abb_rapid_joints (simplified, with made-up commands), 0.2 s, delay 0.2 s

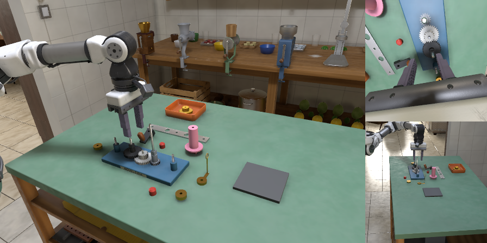R joints -45 107 74 122 67 94 21, 600 -129 101, 1 1 -100, -98 19 0, 44. Torso joints 568. Base. Camera 51 -495 458, 82 33 -47, 34 -94 -6
MoveAbsJ [-44.8,107.4,73.8,121.7,67.2,94.4,20.5], v10, fine, tool0;
g_MoveTo 43.8;
Set_torso [567.6];
Set_base [0.0,0.0,0.0];

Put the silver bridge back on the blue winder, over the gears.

MoveAbsJ [-35.7,106.4,80.6,107.3,72.0,94.1,26.7], v300, fine, tool0;
Set_base [-0.1,0.1,0.0];
